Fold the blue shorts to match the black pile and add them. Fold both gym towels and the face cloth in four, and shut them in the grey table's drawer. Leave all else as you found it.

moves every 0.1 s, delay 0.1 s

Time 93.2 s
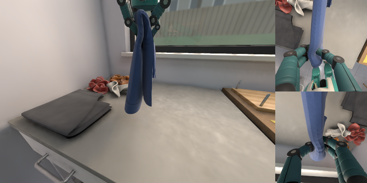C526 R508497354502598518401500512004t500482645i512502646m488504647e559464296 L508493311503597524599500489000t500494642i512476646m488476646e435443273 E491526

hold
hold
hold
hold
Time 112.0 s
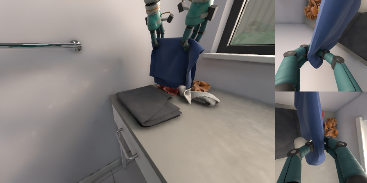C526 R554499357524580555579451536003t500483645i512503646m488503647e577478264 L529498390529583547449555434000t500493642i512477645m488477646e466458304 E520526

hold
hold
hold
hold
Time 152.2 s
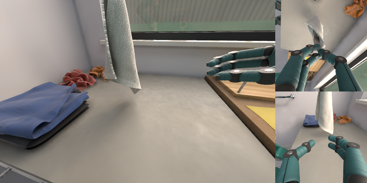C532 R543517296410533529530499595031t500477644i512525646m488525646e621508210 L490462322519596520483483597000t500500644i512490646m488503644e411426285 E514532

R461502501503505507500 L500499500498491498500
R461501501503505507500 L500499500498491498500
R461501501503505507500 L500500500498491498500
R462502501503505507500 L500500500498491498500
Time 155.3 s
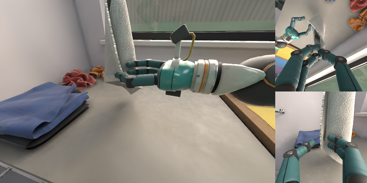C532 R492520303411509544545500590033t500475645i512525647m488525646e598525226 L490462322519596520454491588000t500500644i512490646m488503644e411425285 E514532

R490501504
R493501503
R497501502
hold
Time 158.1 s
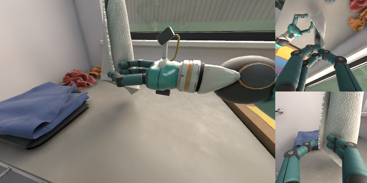C532 R487520305411509544545500589028t500477645i512522647m488522646e594526229 L490462322519596520454491588000t500500644i512490646m488503644e411425284 E514532

R496500498t500504500i500495500m500495500
R496500498t500504500i500495500m500495500
Rt500504500i500495500m500495500
R499500500t500504500i500495500m500495500
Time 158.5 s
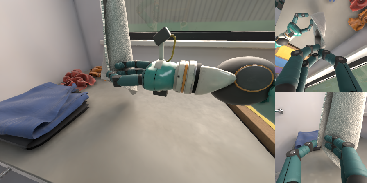C532 R485521304411509544545500589018t500481645i512516647m488516647e593527229 L490462322519596520454491588000t500500644i512490646m488503644e411425284 E514532

Rt500504500i500495500m500495500
R500500500t500504500i500495500m500495500
Rt500504500i500495500m500495500
Rt500504500i500494500m500495500
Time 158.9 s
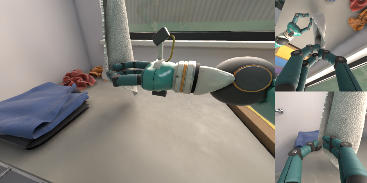C532 R485521304411509544545500589008t500486645i512511647m488511647e592527229 L490462322519596520454491588000t500500644i512490646m488503644e411425284 E514532

Rt500504500i500494500m500495500
Rt500504500i500494500m500495500
Rt500504501i500494500m500495500
Rt500504501m500495500
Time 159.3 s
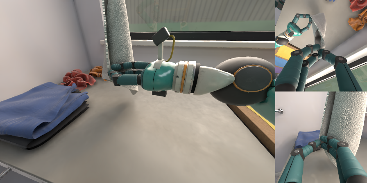C532 R485521304411509544545500589000t500491645i512505647m488506647e593527229 L490462322519596520454491588000t500500644i512490646m488503644e411425284 E514532

Rt500505500m500496500
Rt500506499
Rt500508496i500493497m500494497
Rt500520489i500483491m500484491
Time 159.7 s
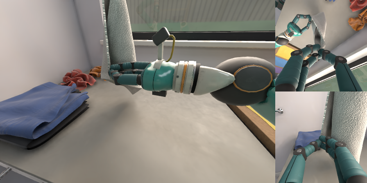C532 R485521304411509544545500589000t500493646i512503648m488503648e593527229 L490462322519596520454491588000t500500644i512490646m488503644e411425284 E514532

Rt500529480i500475485m500476485
Rt500530479i500474484m500475485
hold
Rt500525482i500479486
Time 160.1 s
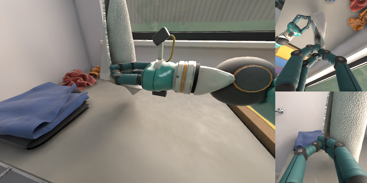C532 R485521304411509544545500589000t500500643i512497645m488498645e593527229 L490462322519596520454491588000t500500644i512490646m488503644e411425284 E514532

Rt500523484i500482488m500481488
hold
Ri500482488
hold
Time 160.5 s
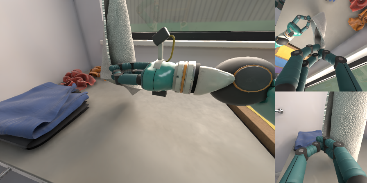C532 R485521304411509544545500589000t500502642i512495644m488496644e593527229 L490462322519596520454491588000t500500644i512490646m488503644e411425284 E514532

hold
hold
hold
hold
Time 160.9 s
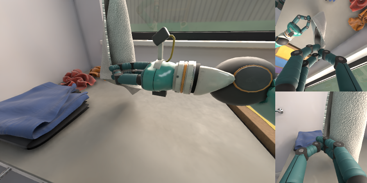C532 R485521304411509544545500589000t500502642i512494644m488495644e593527229 L490462322519596520454491588000t500500644i512490646m488503644e411425284 E514532

R503500500t500518487i500486491m500486491 L500500500500498500500
R506500499t500500496i500503498m500503498 L500500500500497499500
R510499498t500479503i500520502m500520502 L500500499499495499500
R513499498500501501500t500473504i500526503m500527503 L500500500498493499500
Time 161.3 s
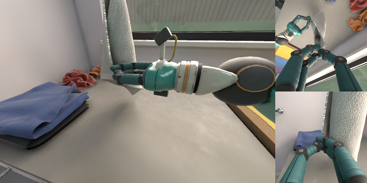C532 R486521304411510544545500589000t500502642i512495644m488496643e594527229 L490462322519596520452491587000t500500644i512490646m488503644e411425284 E514532

R517499497 L500500500498491498500
R520499497t500475506i500523505m500523505 L500500500498489498500
R521499497500501500500i500512501 L500500500498489498500
R520499497 L500500500498489498500
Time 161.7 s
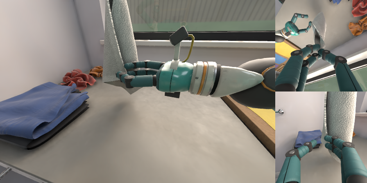C532 R493520303411509545546500589024t500478645i512518646m488520646e599525225 L490462322519596520441495581000t500500644i512490646m488503644e411425284 E514532

R520499496t500499500 L500500500498489498500
R520499497500501500500 L500500499498489498500
R520499497m500501500 L500500500498489497500
R520499497 L500500500498490497500
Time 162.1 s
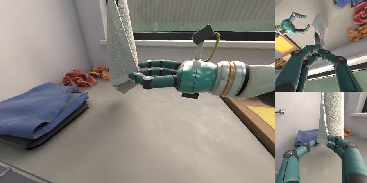C532 R502520302412509547547500588033t500474645i512524646m488524647e604524220 L490462322519596520429499570000t500499644i512490646m488503644e411424284 E514532

R518499497 L500500500498491498500
R515499497501501500500 L500500500498492499500
R511499498 L500500500499494499500
R508500499 L500500500499496499500
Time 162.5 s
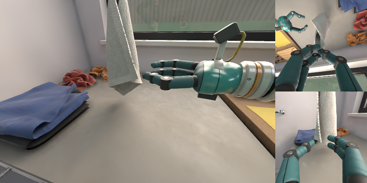C532 R510519300412509548548500588034t500474645i512525646m488525647e607524215 L490462322519596520420503560000t500499644i512490646m488503644e411424284 E514532

R504500500
L500500500500499500500
hold
hold
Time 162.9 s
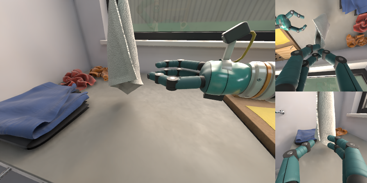C532 R512519300413509548548499588034t500474645i512525646m488525647e608524213 L490462322519596520417505556000t500499644i512490646m488503644e411424284 E514532

hold
hold
hold
hold
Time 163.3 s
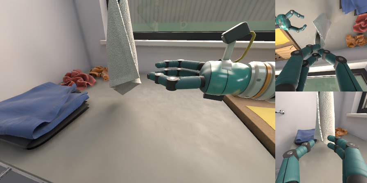C532 R512519300413509548548499588034t500474645i512525646m488525647e608524213 L490462322519596520417504556000t500499644i512490646m488503644e411424284 E514532

hold
hold
hold
hold
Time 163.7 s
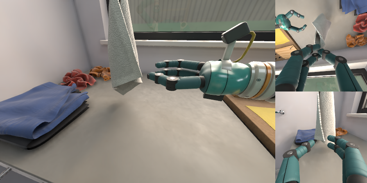C532 R512519300413509548548499588034t500474645i512525646m488525647e608524213 L490462322519596520417504556000t500499644i512490646m488503644e411424284 E514532

hold
hold
hold
hold
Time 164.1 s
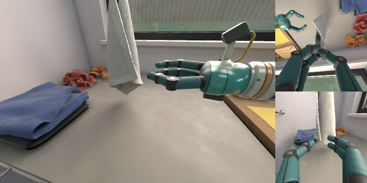C532 R512519300413509548548499588034t500474645i512525646m488525647e608524213 L490462322519596520417504556000t500499644i512490646m488503644e411424284 E514532

hold
hold
hold
hold
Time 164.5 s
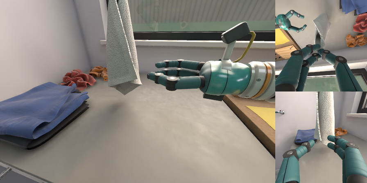C532 R512519300413509548548499588034t500474645i512525646m488525647e608524213 L490462322519596520417504556000t500499644i512490646m488503644e411424284 E514532

hold
hold
hold
hold
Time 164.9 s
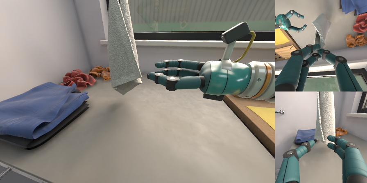C532 R512519300413509548548499588034t500474645i512525646m488525647e608524213 L490462322519596520417504556000t500499644i512490646m488503644e411424284 E514532

hold
hold
hold
hold
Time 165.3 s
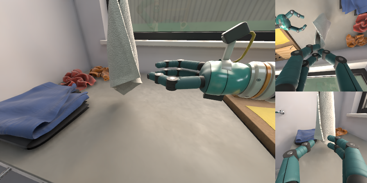C532 R512519300413509548548499588034t500474645i512525646m488525647e608524213 L490462322519596520417504556000t500499644i512490646m488503644e411424284 E514532

hold
hold
hold
hold
